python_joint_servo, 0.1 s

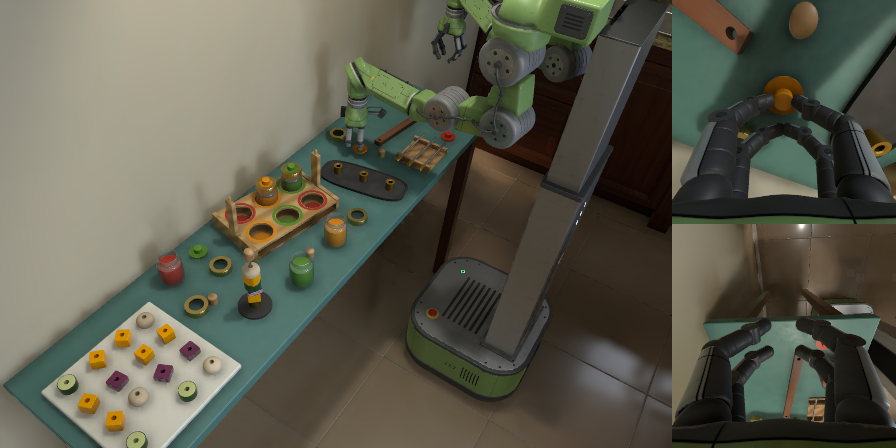R joints 23 -18 90 37 127 139 -76, 469 -365 139, 0 -1 -100, -100 1 0, 26, tips 18 -21 147, 18 21 146, -18 21 146, -18 -21 146. L joints -8 -11 76 28 37 -112 -16, 521 139 26, 1 0 -100, -49 87 0, 14, tips 19 14 146, 18 -16 146, -18 -5 142, -18 5 142. Torso joints 760. Base. Camera -260 1405 1131, 39 -59 -70, -82 -57 3
right.servo_j([0.404, -0.315, 1.569, 0.644, 2.211, 2.423, -1.320])
right.gripper.move(0.026)
right.move_thumb(0.018, -0.021, 0.147)
right.move_index(0.018, 0.021, 0.146)
right.move_middle(-0.018, 0.021, 0.146)
right.move_ring(-0.018, -0.021, 0.146)
left.servo_j([-0.134, -0.192, 1.319, 0.487, 0.639, -1.963, -0.282])
left.gripper.move(0.014)
left.move_thumb(0.019, 0.014, 0.146)
left.move_index(0.018, -0.016, 0.146)
left.move_middle(-0.018, -0.005, 0.142)
left.move_ring(-0.018, 0.005, 0.142)
torso.move(0.760)
base.move(0.000, 0.000, 0.000)

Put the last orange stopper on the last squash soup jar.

right.servo_j([0.404, -0.316, 1.569, 0.644, 2.211, 2.423, -1.320])
right.gripper.move(0.027)
right.move_ring(-0.018, -0.020, 0.146)
left.servo_j([-0.122, -0.210, 1.385, 0.483, 0.674, -2.028, -0.258])
left.gripper.move(0.000)
left.move_thumb(0.019, -0.014, 0.131)
left.move_index(0.018, 0.024, 0.122)
left.move_middle(-0.018, 0.023, 0.124)
left.move_ring(-0.018, -0.024, 0.123)
